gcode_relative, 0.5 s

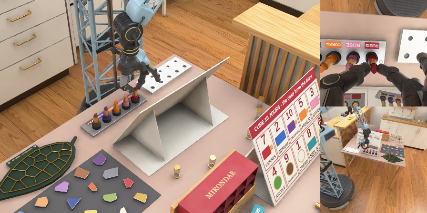R 473 -334 933, -1 9 -100, -6 99 9, 10, tips 0 -18 175, 30 95 176, 0 16 177, -30 95 177. Base. Camera 1425 -1145 1982, -52 52 -68, 69 72 2

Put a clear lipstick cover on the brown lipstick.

G91 G1 X0.1 Y0.0 Z-0.2 A0.0 B0.0 C0.0 S16.4
M100 (thumb) 0.0 -3.4 0.1
M100 (index) 0.0 7.8 -4.5
M100 (middle) 0.0 2.9 0.3
M100 (ring) 0.0 9.4 -5.2
